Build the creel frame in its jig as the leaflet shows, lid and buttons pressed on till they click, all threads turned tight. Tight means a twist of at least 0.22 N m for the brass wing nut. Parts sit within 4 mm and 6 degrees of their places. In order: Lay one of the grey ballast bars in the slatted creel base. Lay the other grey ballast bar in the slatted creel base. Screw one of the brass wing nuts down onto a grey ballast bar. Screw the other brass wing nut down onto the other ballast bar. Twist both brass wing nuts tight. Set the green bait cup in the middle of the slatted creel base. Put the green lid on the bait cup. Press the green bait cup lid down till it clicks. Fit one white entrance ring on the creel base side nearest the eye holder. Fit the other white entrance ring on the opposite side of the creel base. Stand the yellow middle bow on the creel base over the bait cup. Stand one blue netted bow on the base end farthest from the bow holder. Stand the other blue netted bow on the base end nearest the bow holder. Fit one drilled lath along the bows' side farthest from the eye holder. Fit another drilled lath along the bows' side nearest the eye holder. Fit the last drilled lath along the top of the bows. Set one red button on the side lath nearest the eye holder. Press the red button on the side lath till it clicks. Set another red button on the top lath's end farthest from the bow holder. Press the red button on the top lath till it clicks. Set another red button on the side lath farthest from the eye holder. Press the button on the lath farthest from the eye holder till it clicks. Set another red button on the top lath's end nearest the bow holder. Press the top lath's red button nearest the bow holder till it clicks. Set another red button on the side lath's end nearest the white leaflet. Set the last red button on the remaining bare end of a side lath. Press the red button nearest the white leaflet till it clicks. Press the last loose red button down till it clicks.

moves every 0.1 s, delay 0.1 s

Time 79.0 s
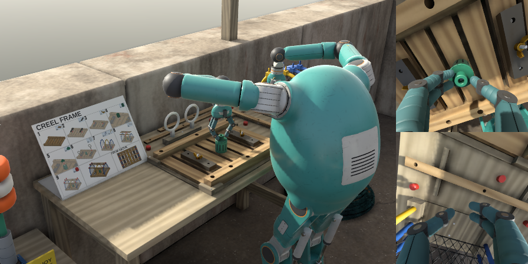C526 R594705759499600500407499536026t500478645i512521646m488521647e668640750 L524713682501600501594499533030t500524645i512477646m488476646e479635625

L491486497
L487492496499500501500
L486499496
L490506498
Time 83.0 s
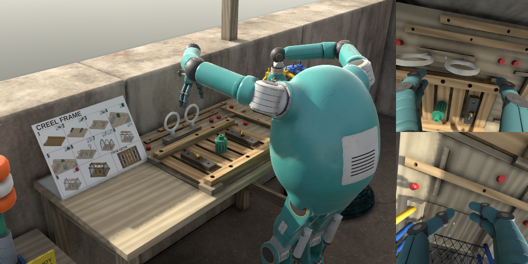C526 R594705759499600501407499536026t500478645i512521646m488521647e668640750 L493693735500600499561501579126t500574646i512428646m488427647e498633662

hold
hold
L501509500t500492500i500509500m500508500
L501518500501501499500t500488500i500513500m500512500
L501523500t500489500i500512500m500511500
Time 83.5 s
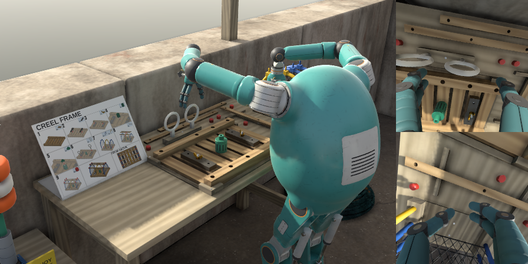C526 R594705760499600501407499536026t500478645i512521646m488521647e668640750 L493695735500600499561501579125t500572646i512430647m488430647e498634662

L500523500t500492500i500512500m500510500
L500523500t500494500i500512500m500511500
L500522499t500495499i500511500m500511499
L501517500t500494499i500505500m500509499
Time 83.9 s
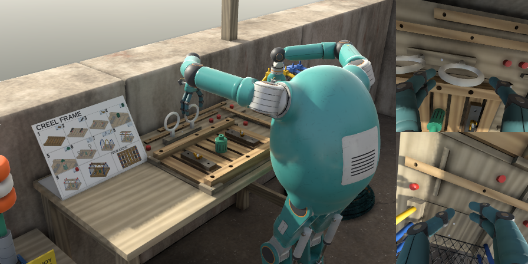C526 R594705759499600500407499536026t500478645i512521646m488521647e668640750 L493705735501600499562500579097t500559646i512446647m488444647e497639662

L501511500t500495500i500501500m500504500
L500506500t500500501i500504500
Lt500494502i500511501m500505501
Lt500486501i500516500m500510500
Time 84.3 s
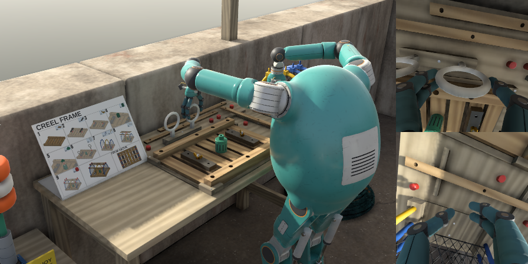C526 R594705759499600500407499536026t500478645i512521646m488521647e668640750 L493710735501600500562500579090t500557645i512448646m488452647e497642662

Lt500483501m500510500
Lt500479500i500519499m500512499
Li500522499m500510499
Lt500481499i500521499m500506499
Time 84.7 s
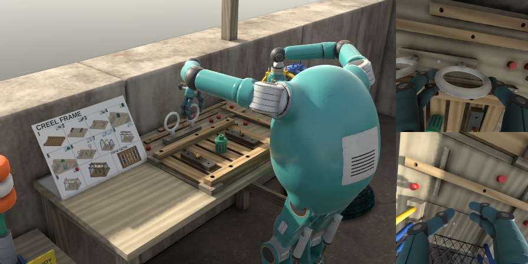C526 R594705759499600500407499536026t500478645i512521646m488521647e668640750 L493710735501600500562500579082t500555646i512450646m488463647e497642662

Lt500486500i500518499m500499500
Lt500490500i500516499m500495500
Lt500493501i500514500m500493501
Lt500494501i500513500m500494501
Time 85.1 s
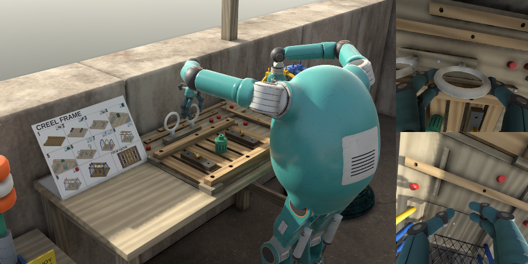C526 R594705759499600500407499536026t500478645i512521646m488521647e668640750 L493710735501600500562500579080t500555645i512449646m488466646e497642662

Lt500495500i500511500m500495500
L500498500t500496500i500510500m500496500
L500487500m500497500
L502473500i500509500
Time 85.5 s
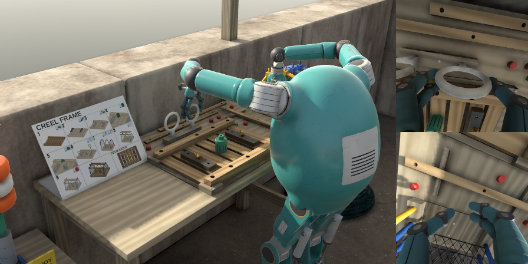C526 R594705759499600500407499536026t500478645i512521646m488521647e668640750 L493710735501600499562500579085t500557645i512450646m488460647e497642662

L510464497
L522464493t500493501i500510500
L539474488t500491501i500511500m500501500e494478489
L551488484t500490501i500512500m500502500
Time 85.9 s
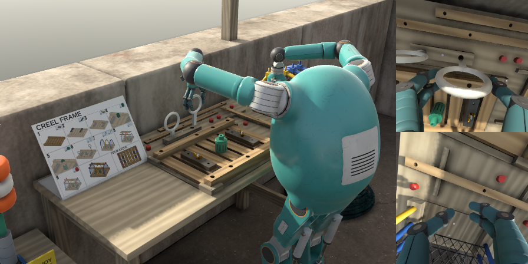C526 R594705760499600500407499536026t500478645i512521646m488521647e668640750 L498696734500600500562500578086t500557645i512450646m488458647e496634659

L547500484t500490501m500503500
L534506489
L517506494500499499500
Lt500492501i500511500m500499500
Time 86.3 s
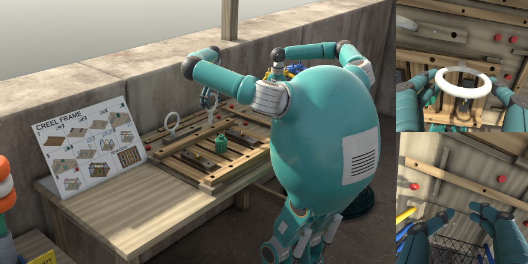C526 R594705759499600500407499536026t500478645i512521646m488521647e668640750 L517695728500600500562501578084t500556645i512450646m488460647e494630657

L500501500t500493501
Lt500494501i500510500m500498500
Lt500495501i500509500m500498500
Lm500498500
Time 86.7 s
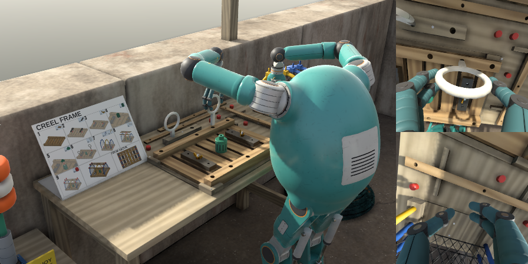C526 R594705759499600500407499536026t500478645i512521646m488521647e668640750 L518695727500600500561500579085t500557645i512450646m488460647e494631657

L499501499501501499500t500493500m500499500
L498503497503501498500t500491501i500511500m500501500
L498506497503501497500t500489501i500512500m500503500
L499509499
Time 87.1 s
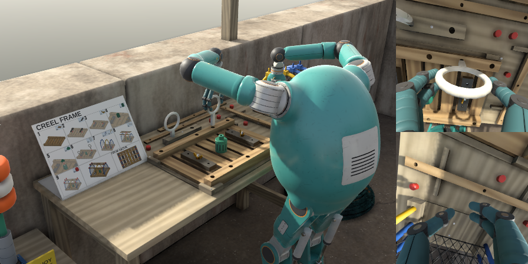C526 R594705760499600500407499536026t500478645i512521646m488521647e668640750 L518696727502600502562498578085t500557645i512450646m488459647e493631655

L500510500t500490501
L500510500t500492500i500512500m500500499
L500511500t500493500i500511500m500498500
L500515500t500494500i500510500
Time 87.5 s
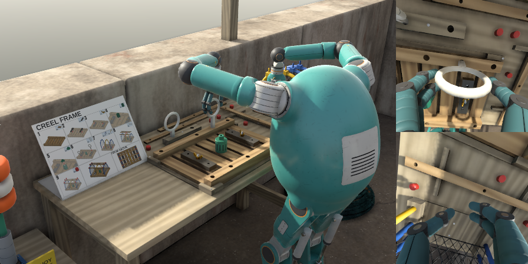C526 R594705760499600500407499536026t500478645i512521646m488521647e668640750 L518700726504600503562496578084t500556646i512450646m488461647e492633654

L500517500t500495500i500509500m500497500
L500517500
L500513500t500494501
Lt500493501i500510500m500501500
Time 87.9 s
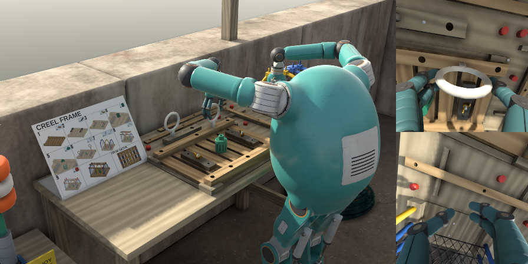C526 R594705759499600500407499536026t500478645i512521646m488521647e668640750 L517707726504600503562496578086t500557645i512450646m488458647e492637655

Lt500491501i500511500m500502500
Lt500490501i500512500m500503500
hold
Lm500501500
L500501500t500493501i500509500
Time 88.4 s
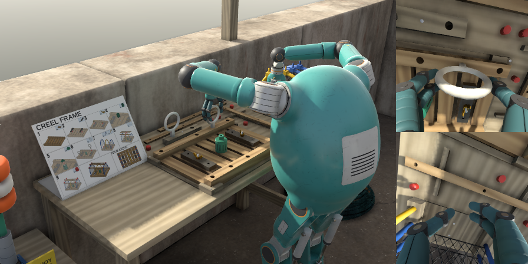C526 R594705759499600500407499536026t500478645i512521646m488521647e668640750 L517709726504600503562495578085t500557645i512450646m488460646e492638655

Lt500498500i500503500
Lt500501500i500499500m500499500
Lt500502500i500498500m500497500
L500500500t500503500i500497500m500495500
L500497500t500504500i500496500m500494500
L500493500t500509500i500489500m500481500
L500487500t500515499i500482500m500477500
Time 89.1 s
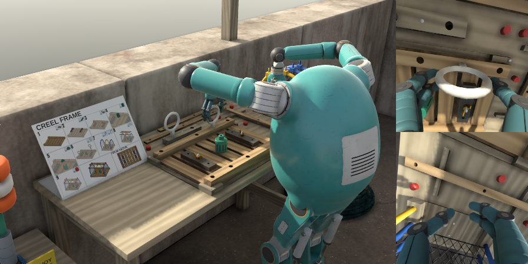C526 R594705759499600500407499536026t500478645i512521646m488521647e668640750 L517708726504600503562496578094t500561645i512446646m488455647e492638655

L500480500t500509501i500485500m500479500
L500472500t500506500i500490500m500485499
L498467500
L487468497t500501500
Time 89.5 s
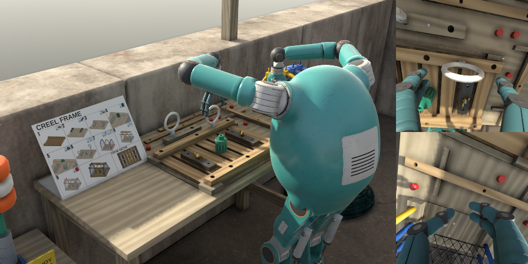C526 R594705759499600500407499536026t500478645i512521646m488521647e668640750 L517698726504600503562495578126t500573645i512428646m488429647e492634654

L473473493
L459484488499500501500t500499500
L449493485
L445498483498499501500
